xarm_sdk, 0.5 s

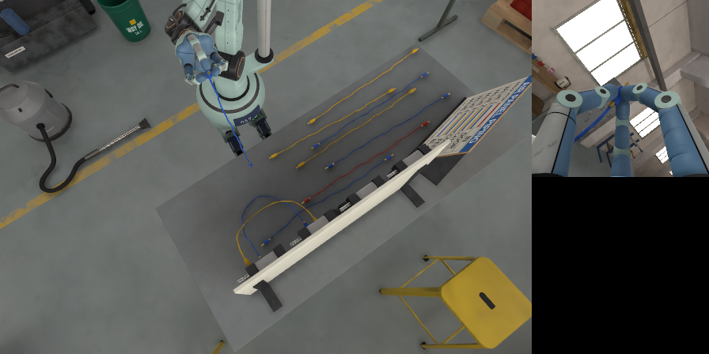R 386 -181 1572, 92 -12 37, -29 -84 47, 8, tips 0 -12 145, 8 4 144, -11 10 146. Base. Camera 844 -285 2083, -35 13 -93, 54 84 -8
arm.set_servo_cartesian([386.2, -181.4, 1572.3, 51.8, -53.6, 115.1])
arm.set_gripper_position(48)
arm.move_thumb(0.0, -12.0, 145.5)
arm.move_index(8.2, 4.4, 144.4)
arm.move_middle(-11.0, 9.9, 146.1)
base.move(0.0, 0.0, 0.0)

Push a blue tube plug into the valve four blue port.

arm.set_servo_cartesian([386.2, -181.4, 1572.4, 51.8, -53.6, 115.1])
arm.set_gripper_position(0)
arm.move_thumb(0.0, -9.5, 144.4)
arm.move_index(7.8, 4.4, 144.3)
arm.move_middle(-9.1, 6.1, 144.7)
